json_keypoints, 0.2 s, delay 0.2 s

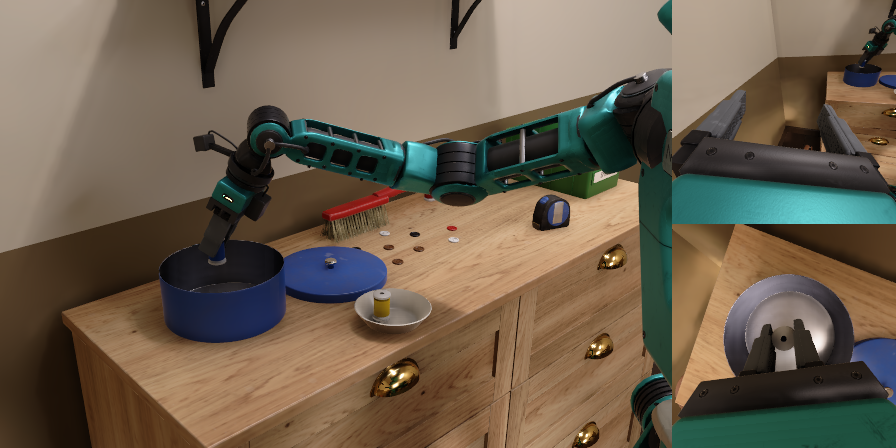R 647 -359 121, 47 -10 -88, -22 -98 0, 26. L 286 371 275, 88 -46 -7, -46 -84 -28, 94. Camera 387 637 557, 6 -93 -37, -100 -6 -1
{"right": {"points": [590.7, -346.2, 226.3, 651.9, -335.8, 121.0, 641.7, -381.2, 120.9]}, "left": {"points": [180.0, 426.3, 283.0, 259.5, 322.6, 258.8, 312.4, 418.4, 290.6]}}

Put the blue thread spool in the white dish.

{"right": {"points": [497.5, -335.0, 240.4, 554.7, -339.2, 134.5, 549.6, -359.0, 134.5]}, "left": {"points": [179.9, 426.2, 283.2, 259.3, 322.5, 258.9, 312.3, 418.3, 290.7]}}
